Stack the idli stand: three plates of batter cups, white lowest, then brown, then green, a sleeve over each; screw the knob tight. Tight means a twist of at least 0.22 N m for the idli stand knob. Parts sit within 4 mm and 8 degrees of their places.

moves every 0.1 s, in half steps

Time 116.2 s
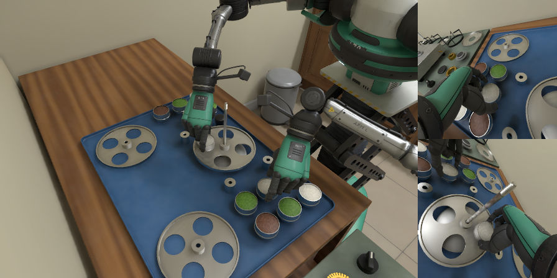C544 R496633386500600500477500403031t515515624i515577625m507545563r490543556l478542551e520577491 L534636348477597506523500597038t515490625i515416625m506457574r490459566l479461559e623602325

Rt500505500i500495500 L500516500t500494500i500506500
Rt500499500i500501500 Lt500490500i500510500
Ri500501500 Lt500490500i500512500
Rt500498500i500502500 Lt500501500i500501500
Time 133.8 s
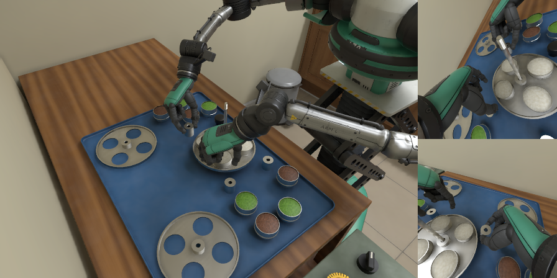C544 R483629396529587460419500441011t515528624i515564625m507544567r490540559l479540554e525583507 L504629362501600503598500481041t515492624i515415626m506457574r490460564l479461559e607584325

R543410481 L478486399525466497500t500498500i500501500r500500502
R543408481e493464499 L477498394528462499500t500492500i500507500
R543408481m500501498r500501499l500501499e491462492 L478502393531458502500t500499500i501500500
R543408481e493466490 L480506394531458505500t500494500i501505500m500500499r500500499l500500499
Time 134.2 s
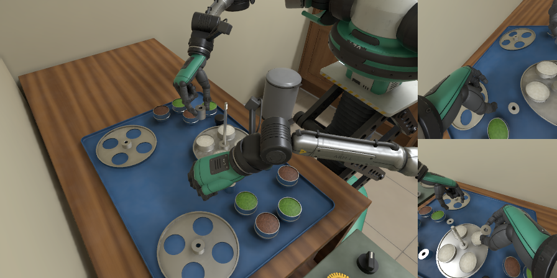C544 R493610392529587460419500441011t515528624i515564625m507544564r490541557l478541552e523576507 L499626341499597523600500507035t515488624i515418626m506457574r490460566l479461560e608585324

R543410481e493468485 L480512397530460507500t500499500i500502500m500499500r499500500l501500500
R543418481r499501499e493470482 L483522406526464508500t500497500i500504500l501500500
R542434482e494474483 L484530418520468508500t500497500i500505500m500500501r500500501l500500501
R538462484e495484485 L488532441514476505500t500496500
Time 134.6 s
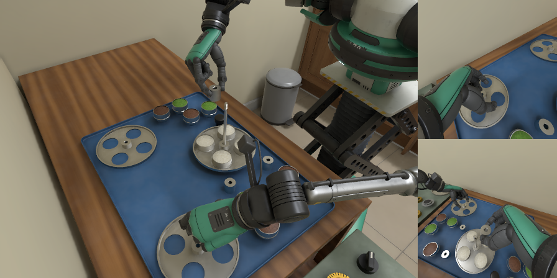C544 R503591388529587460419500441012t515528624i515564625m507545563r490542556l478542551e522569504 L494631318484589542593500537031t515485624i515421626m506456574r490460566l479461560e607588326

R531488485e497494489 L492526462509486506500i500504500l500500499
R522504491 L495518479504492504500t501490499i501511498m500500497r500499498l500500498
R513506496 L497512489t500499500i500502500m500500499r499500500l500500499
R507504496 L497504494500498500500i500498500r500500501l500500501
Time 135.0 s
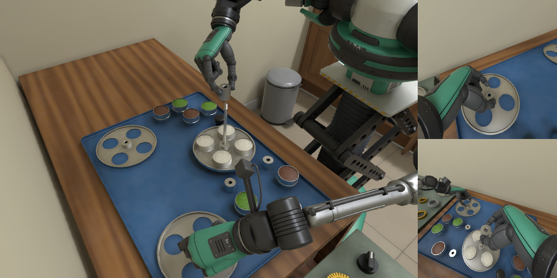C544 R508590385530587460420500441012t515528624i515564625m507545563r490542556l478542551e521569502 L493635312478587545590500544019t516478624i516430625m506457573r490459565l479461559e605590327

R504502499 L499502496500498500500m500500502r500500501
Lm500500501
hold
R500500500 L501500501
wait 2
